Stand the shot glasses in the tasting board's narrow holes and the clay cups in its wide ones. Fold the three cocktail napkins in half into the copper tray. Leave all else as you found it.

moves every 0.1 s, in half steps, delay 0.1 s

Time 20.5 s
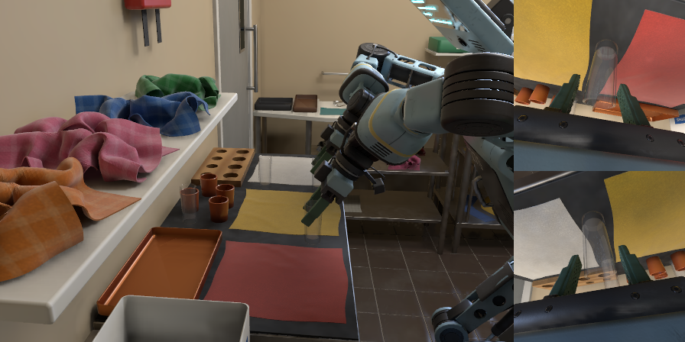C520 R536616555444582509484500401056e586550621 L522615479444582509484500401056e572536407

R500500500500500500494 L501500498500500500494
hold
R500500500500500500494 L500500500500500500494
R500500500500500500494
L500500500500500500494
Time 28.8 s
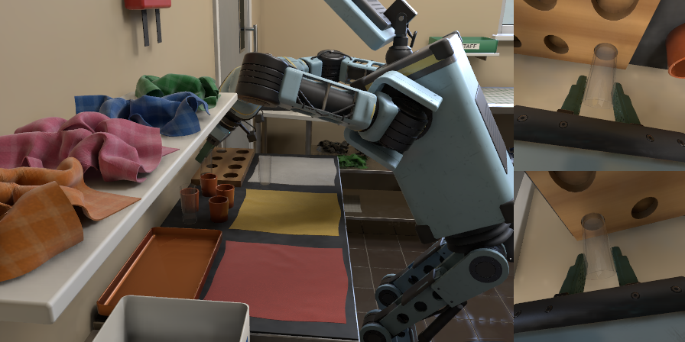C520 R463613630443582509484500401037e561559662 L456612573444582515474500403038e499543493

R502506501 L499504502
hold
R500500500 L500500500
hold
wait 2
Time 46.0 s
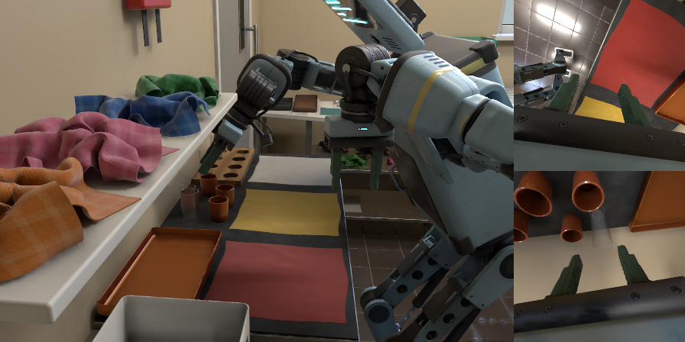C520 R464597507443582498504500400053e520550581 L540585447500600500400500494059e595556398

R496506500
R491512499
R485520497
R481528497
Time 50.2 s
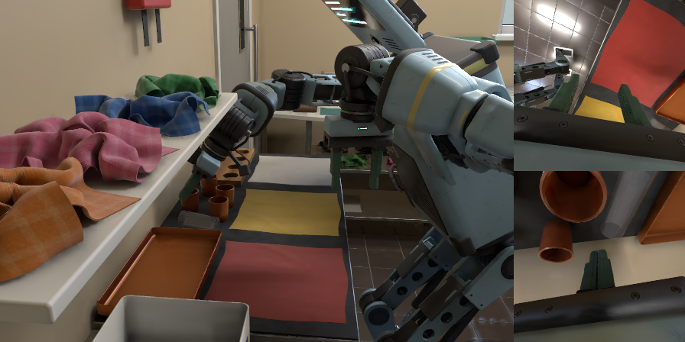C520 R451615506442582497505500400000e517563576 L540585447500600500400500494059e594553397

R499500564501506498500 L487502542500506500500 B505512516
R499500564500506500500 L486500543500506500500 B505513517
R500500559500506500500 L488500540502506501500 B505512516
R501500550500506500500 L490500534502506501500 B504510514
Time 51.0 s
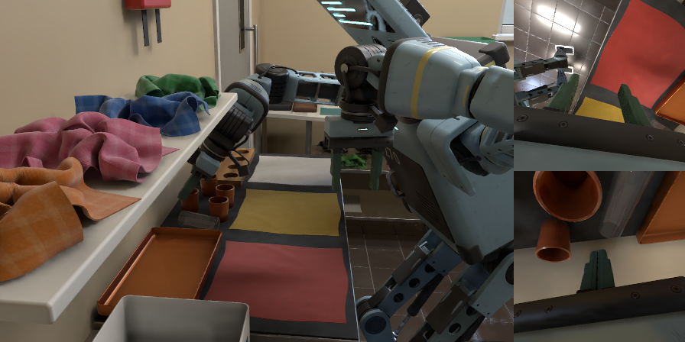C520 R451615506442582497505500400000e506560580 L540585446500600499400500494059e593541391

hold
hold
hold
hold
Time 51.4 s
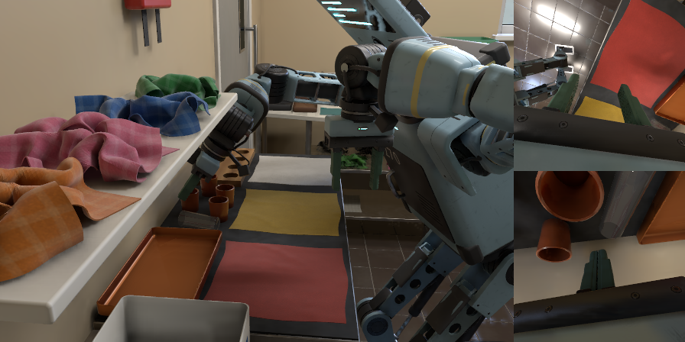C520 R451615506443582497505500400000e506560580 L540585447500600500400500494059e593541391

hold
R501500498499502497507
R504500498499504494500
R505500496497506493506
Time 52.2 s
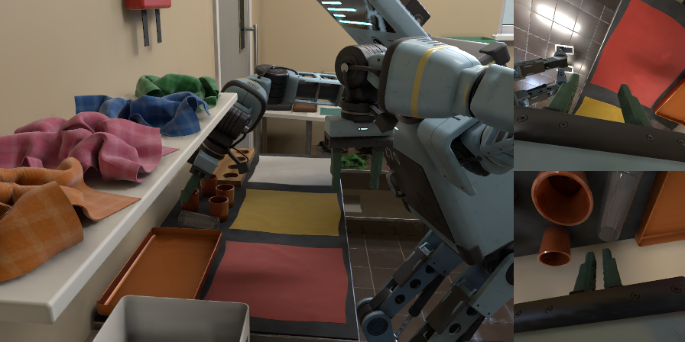C520 R453615505449586498498497400012e506560578 L540585447500600500400500494059e593541391

R509500494497510486500
R507498493496510488508
R509498494496510488500
R510500492494510487508
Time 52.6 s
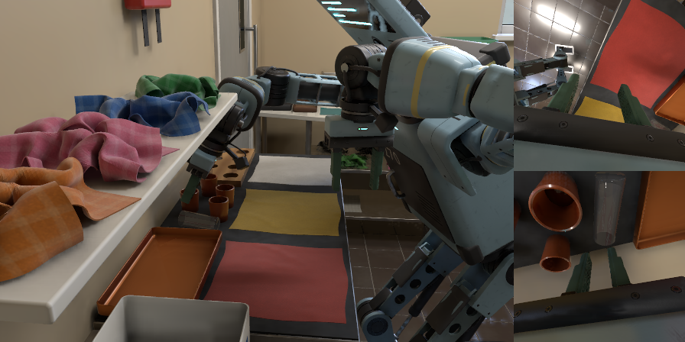C520 R454615503458591499490494401027e506561574 L540585447500600500400500494059e593541391

R510498492494510487500
R509498494496510488507
R507498493496510488500
R508498491497512486508
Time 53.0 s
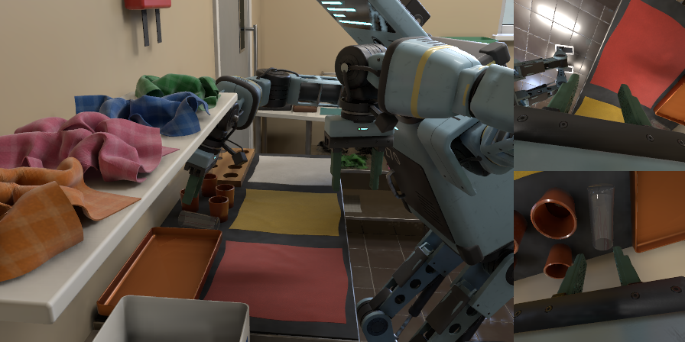C520 R457614501467594499482492402042e507561572 L540585447500600500400500494059e593541391

R510498492497512486500
R508498491496510488504
R506498494497508491500
R505500496497506493500
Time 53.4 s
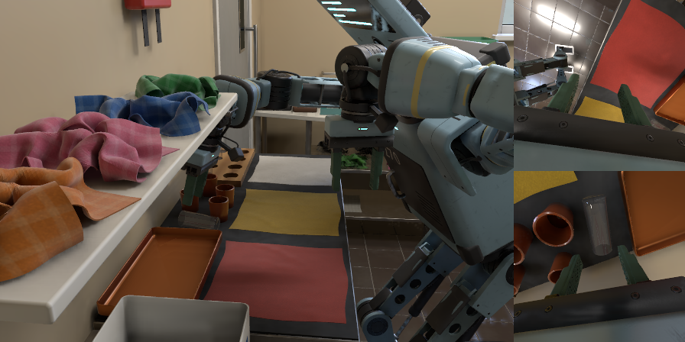C520 R458614500476597498473492404054e508562568 L540585447500600500400500494059e593541391

R504500498499504494500
R502500497498502496500
R501500498
R500500500500500500503
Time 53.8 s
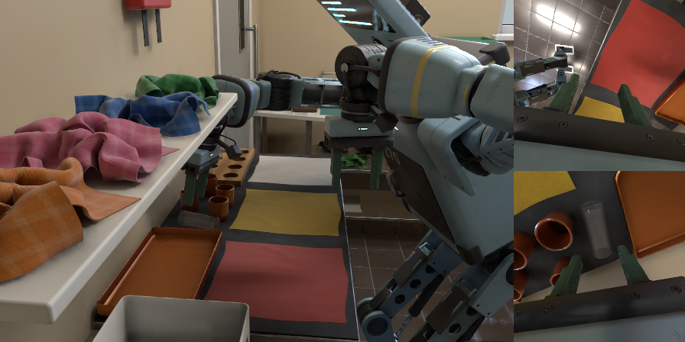C520 R459614499480598498469491405054e508563567 L540585447500600500400500494059e593541391

hold
hold
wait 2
R500502500
R500506500
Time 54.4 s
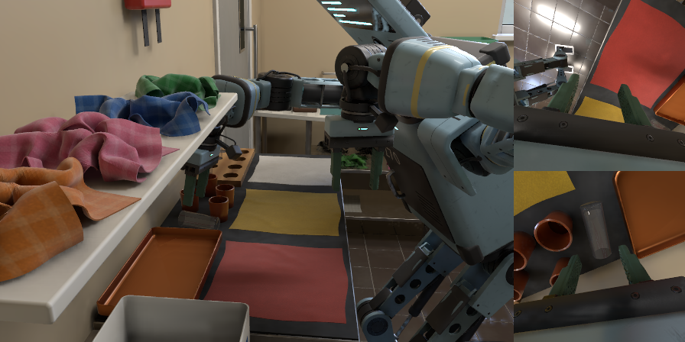C520 R459614499480598497469491405057e508563567 L540585447500600500400500494059e593541391

R497512501500502500500
R496516500
R494520498
R493524500500502500500
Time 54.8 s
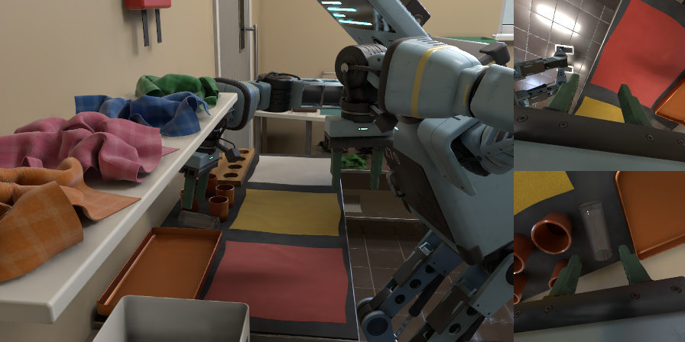C520 R459616499481598497468491406057e508564566 L540585447500600500400500494059e593541391

R493528500
R493528500500502500500
R493528500
R494526498500502500500
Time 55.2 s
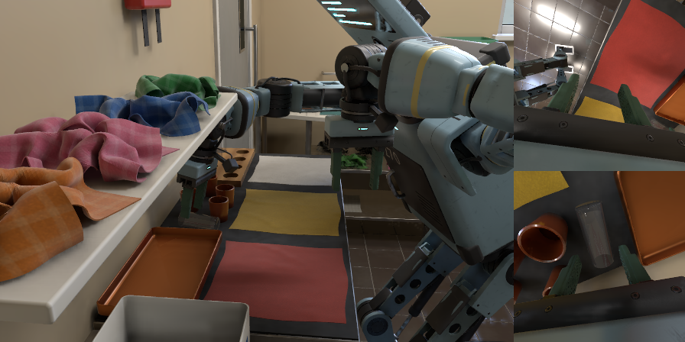C520 R457621499481598498467491406057e508567565 L540585447500600500400500494059e593541391

R496522500
R496518500
R496512500
R498506499
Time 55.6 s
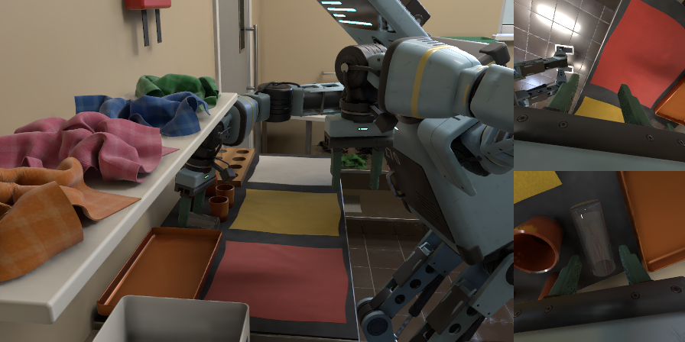C520 R456627499481598498466491406057e509570564 L540585447500600500400500494059e593541391

R500502500
hold
R500500500500502500500
hold
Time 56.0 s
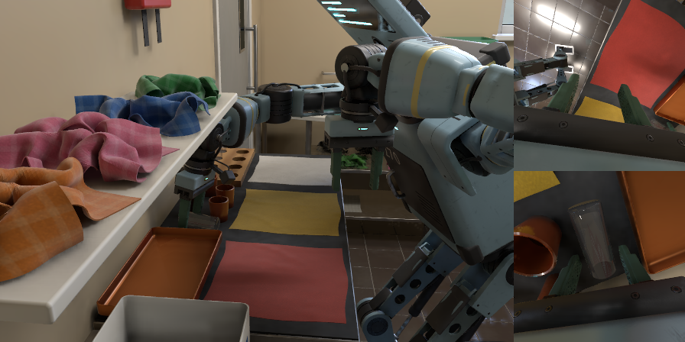C520 R456628498481598498466491406057e509570564 L540585447500600500400500494059e593541391

R500500500
R500500500500500500460
R500500500500500500460
R500500500500500500460
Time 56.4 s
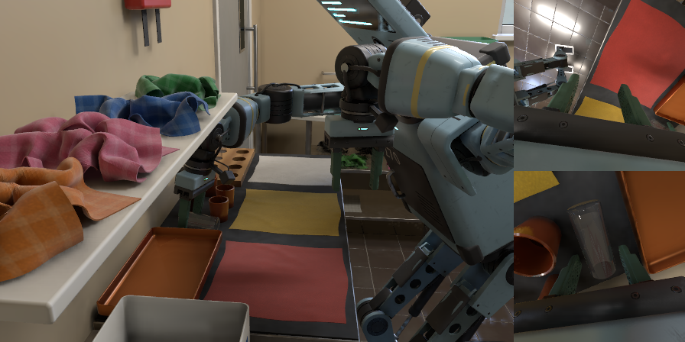C520 R456628498481598498465491407054e509570563 L540585447500600500400500494059e593541391

R500500500500500500460
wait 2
R500496500
R502488501
R503474502
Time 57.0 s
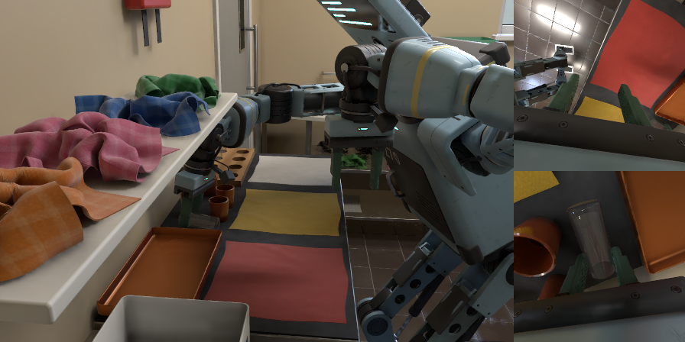C520 R456628499481598498465491407037e509570563 L540585447500600500400500494059e593541391

R505460503
R509448504
R517442504498502499500
R534452506501508498500
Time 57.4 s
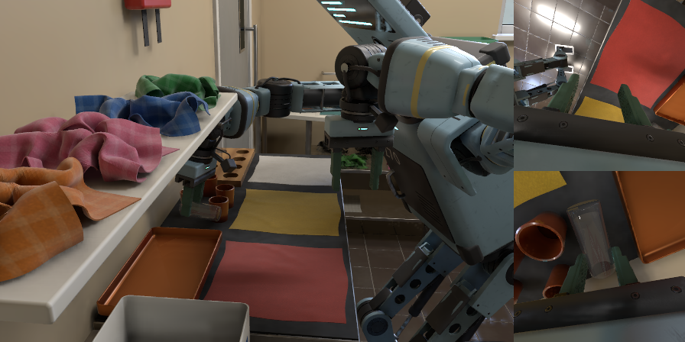C520 R457621499481598498465491407037e508566565 L540585447500600500400500494059e593541391

R552470507501516498500
R563484510500520500500
R565492511500520500500
R566498509501520498500
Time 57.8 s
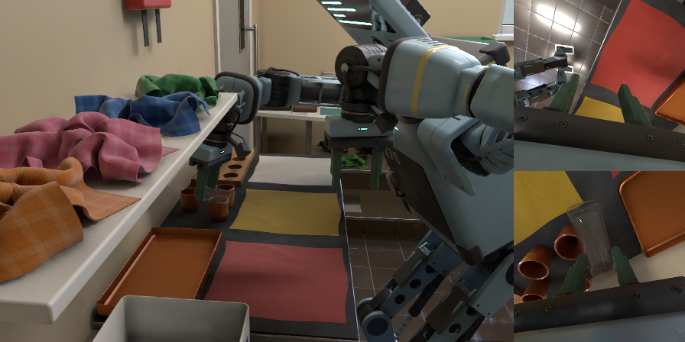C520 R465612500481598500458491410037e507561571 L540585447500600500400500494059e593541391

R566498509501522498500
R566498512501522498500
R563498517501524498500
R550500523501524498500
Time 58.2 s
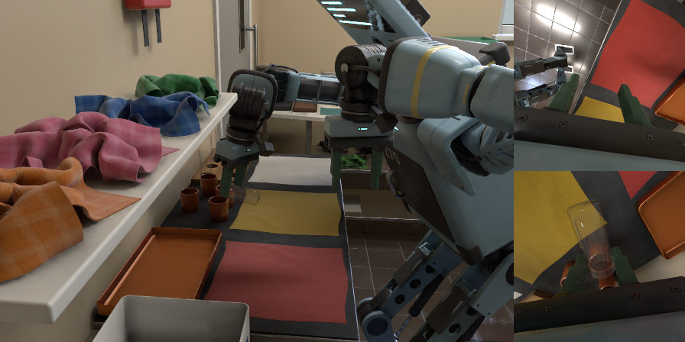C520 R482611503481598503442491419037e506559576 L540585446500600500400500494059e593541391

R537500531499524497500
R526502538499526497500
R518504542501526498500
R515504543502526497500
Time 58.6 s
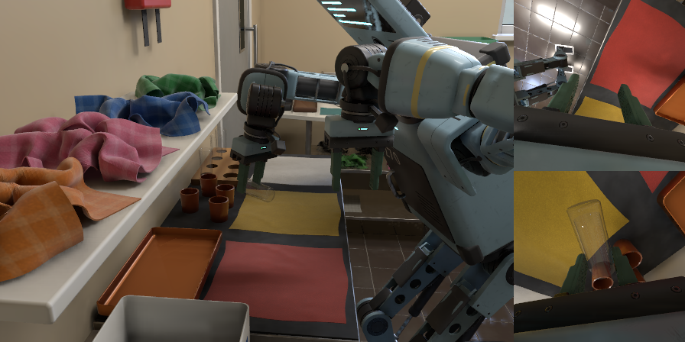C520 R491611508483598506429492430037e505558582 L540585446500600500400500494059e593541391

R515502543502526497500
R515504543501526498500
R515504543501524498500
R515504543500524496500
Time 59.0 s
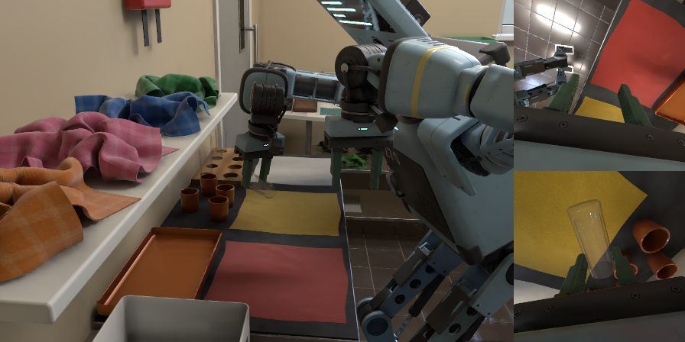C520 R495612519486598511415494448037e505559589 L540585447500600500400500494059e593541391

R515502543500526496500
R515502543501526498500e502496537
R515504543501526498500e503496535
R515504543502526497500e503500535
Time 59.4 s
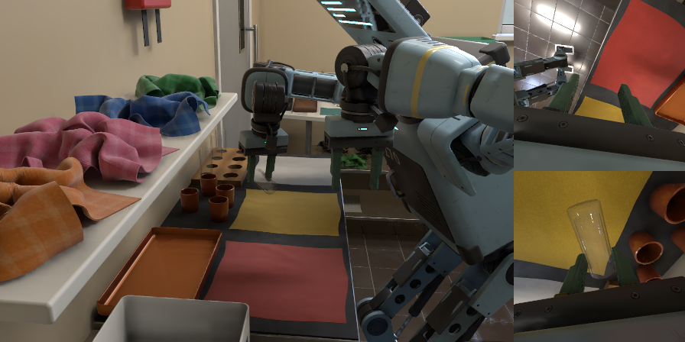C520 R498613527490599513407496463037e505559597 L540585447500600500400500494059e593541391

R515504543502524497500e504500534
R515502540501524498500
R515502540499526497500
R515504543499526497500
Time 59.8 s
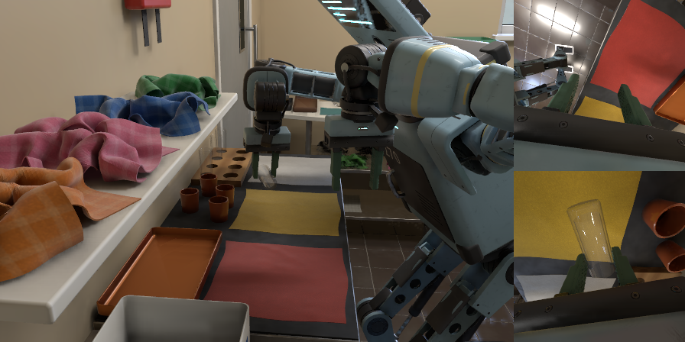C520 R501614538495599516401497484037e506559605 L540585447500600500400500494059e593540391

R515502543501526498500
R516504541502526497500
R515506543502524497500
R515516547501520498500
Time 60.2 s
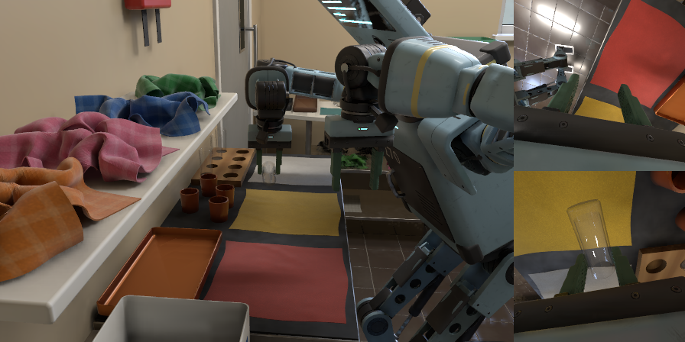C520 R505615547500599517400499504037e508560614 L540585447500600500400500494059e593540391

R514528549501514498500
R509532541500508500500
R504528531
R501520520500500500500
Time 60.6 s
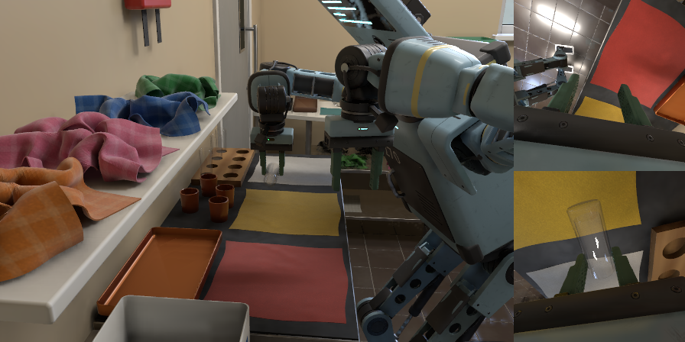C520 R508620557503598517401500515037e511563624 L540585447500600500400500494059e593540391

R501512510
R500506504
hold
hold
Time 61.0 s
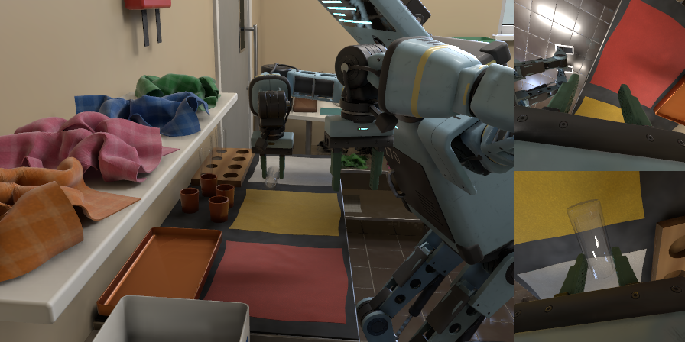C520 R508623560503598517401500515037e512565627 L540585447500600500400500494059e593540391

hold
R500500500
R500502500
R500506500
R500508500
R501512498
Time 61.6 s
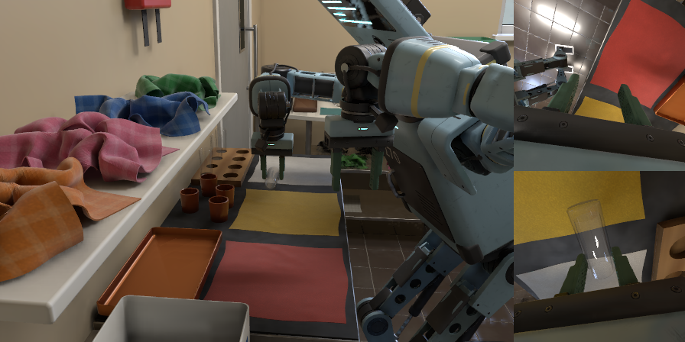C520 R508624560503598517401500515037e512565627 L540585447500600500400500494059e593540391

R501514498
R500514500
R500510500e499498497
R500506500
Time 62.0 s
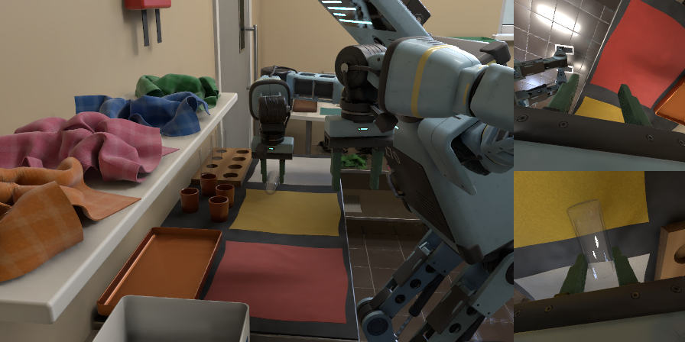C520 R508627560503598517401500515037e512567627 L540585447500600500400500494059e593540391

R500504500
hold
hold
R500504500500500500521
hold
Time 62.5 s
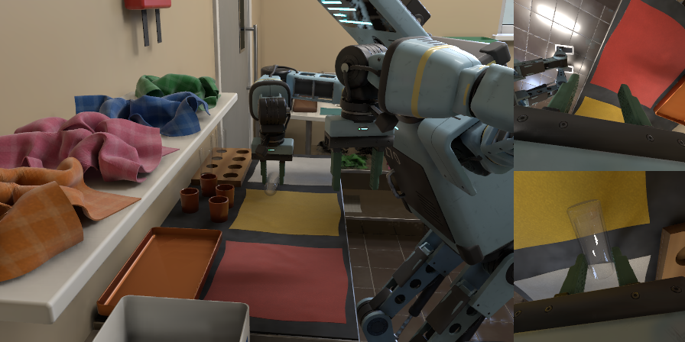C520 R508628560503599517401500515037e512566627 L540585447500600500400500494059e593540391

hold
hold
hold
hold
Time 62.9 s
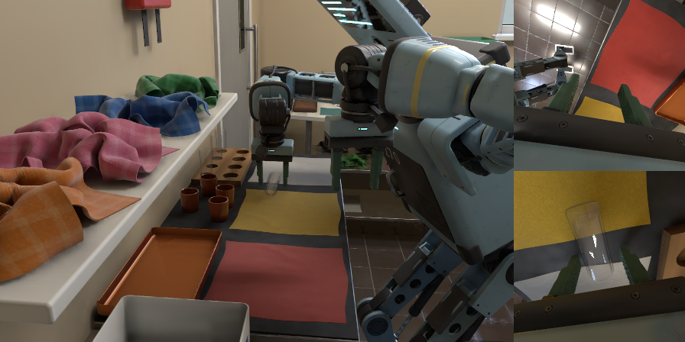C520 R508628560503599517401500515058e512567627 L540585447500600500400500494059e593541391

hold
hold
R500498500498500499504
R500498500497500501500
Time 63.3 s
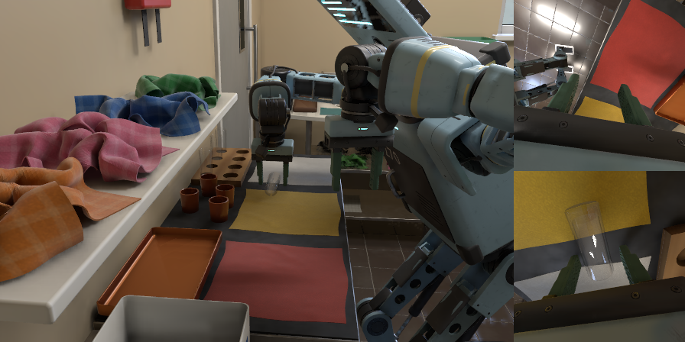C520 R508628560503599517401500515058e512567627 L540585447500600500400500494059e593541391

R500500500492500502500
R500500500487500501500
R500500500484500502500
R501500498481500504500
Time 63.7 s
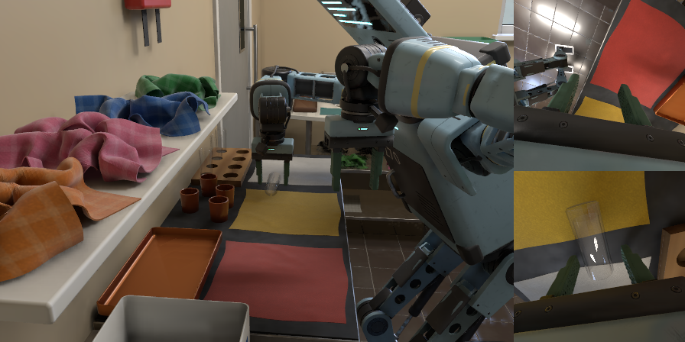C520 R508628560502599511401500516062e513567630 L540585447500600500400500494059e593541391

R501498498479502503500
R500498500479502503500
R500498500479500503500
R499498497479500503500
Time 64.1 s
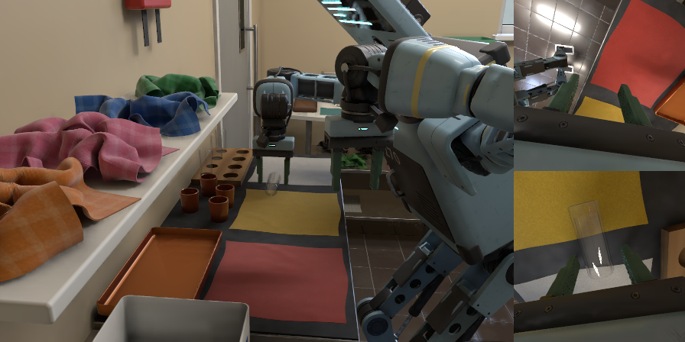C520 R508628560499600496401500516062e518569638 L540585447500600500400500494059e593541391

R499498497479500503500
R500498500478500505500
R500498500478500505500
R501498498477502502500
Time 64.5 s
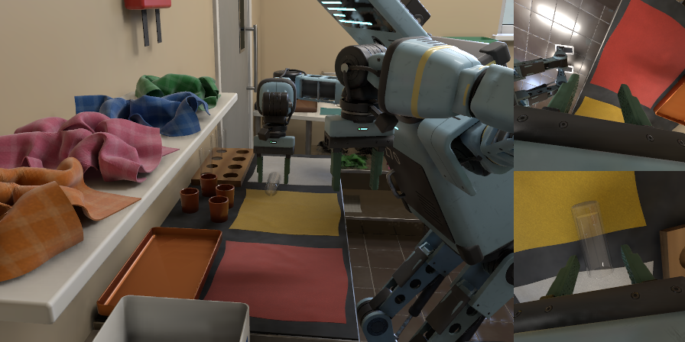C520 R508627559496598480401500516062e524572646 L540585447500600500400500494059e593541391

R501498498477500502500
R500498500479500503500
R498500499479500503500
R499500497479500503500
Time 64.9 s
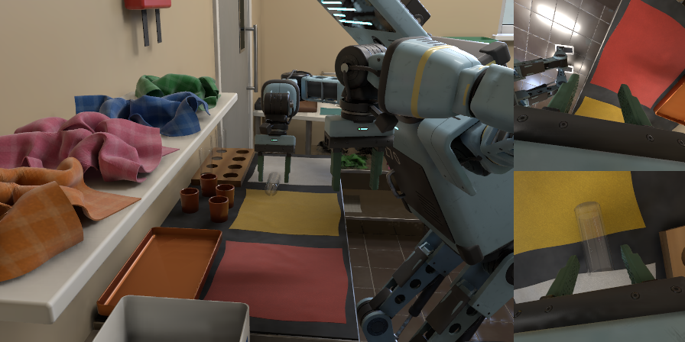C520 R508627559494593464401500517062e531574653 L540585447500600500400500494059e593541391

R500500500479500503500
R500500500479500503500
R500500500478500505500
R500500500478500505500
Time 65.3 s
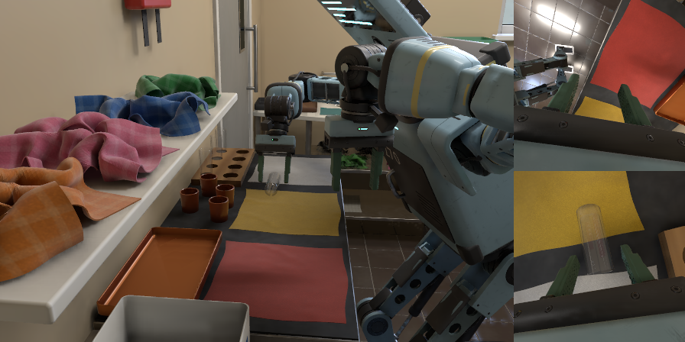C520 R508626559492586449401500517062e538577659 L540585447500600500400500494059e593541391

R500500500479500503500
R501500498479500503500
R500500500479500503500
R500500500479500503500
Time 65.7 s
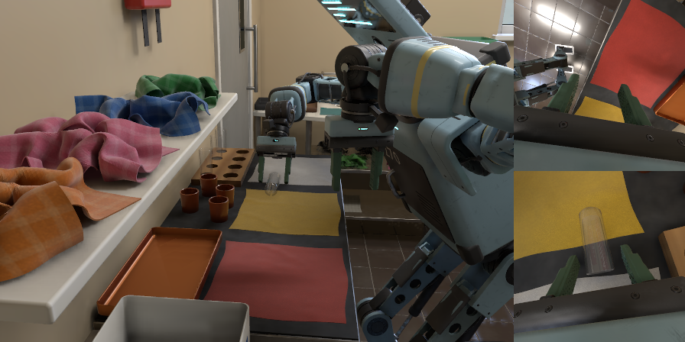C520 R509626559489576436401500517062e546578663 L540585447500600500400500494059e593541391

R500500500482500503500
R502500501486500503500
R500500500490500501500
R500500500493500500500
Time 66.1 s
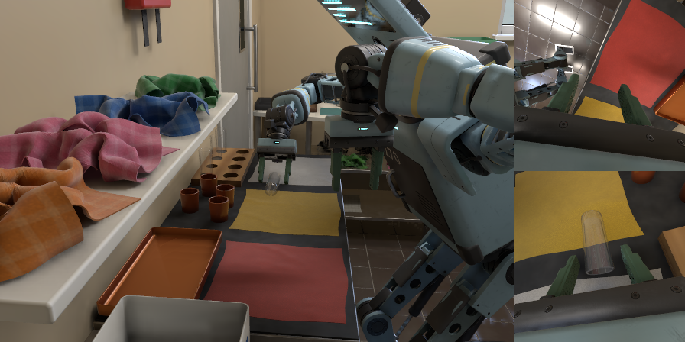C520 R509626559487567426401500517062e551578666 L540585447500600500400500494059e593541391

R500500500
hold
hold
R500500500500500500460
